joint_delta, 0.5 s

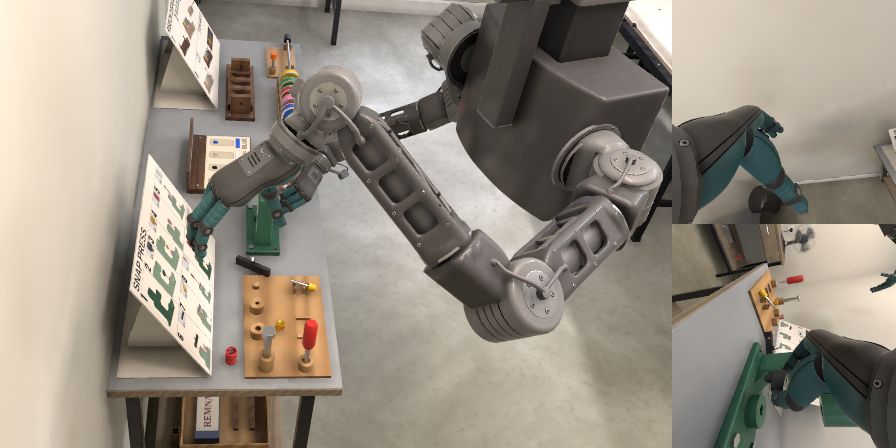R joints -41 20 27 86 -58 52 16, 276 -470 75, 73 -16 -66, 39 89 23, 16, tips 15 25 124, 15 67 125, 7 45 63, -10 43 56. L joints 83 28 -48 87 51 -102 40, 633 159 642, 0 0 -100, -100 0 0, 96, tips 15 12 123, 21 -106 124, 4 -106 125, -13 -107 122. Torso joints 546. Base. Camera 911 862 1319, -39 -65 -65, -90 42 12

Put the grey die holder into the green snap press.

R558563491418469569366485t501515497i502485496m500500500r500500500 B500500500
